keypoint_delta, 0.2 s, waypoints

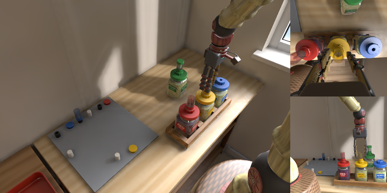R 280 616 712, 0 100 0, 70 0 71, 50. Base. Camera 854, -1 70 72, 100 1 0

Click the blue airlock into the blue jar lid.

R499495501
